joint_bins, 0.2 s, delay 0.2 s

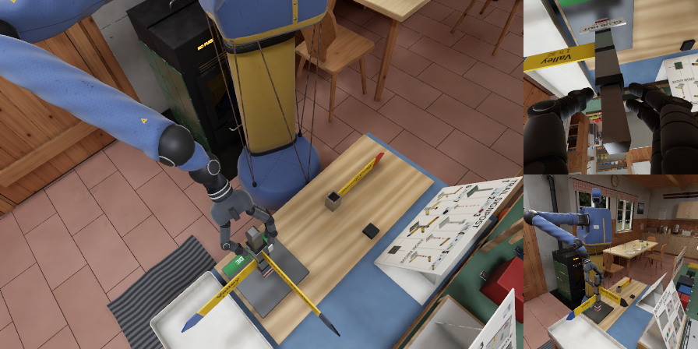R joints 99 58 -123 113 -33 -20 36, 815 -295 1072, 51 23 -83, -21 97 14, 57, tips 0 -41 177, 15 39 178, -15 39 178. Torso joints 922. Base. Camera 1137 -293 1922, -52 8 -85, 30 95 -10

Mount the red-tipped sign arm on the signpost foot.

126 124 130 139 115 113 154 96 128 130 128 128 126 128 128 126 128 128 128 128 128
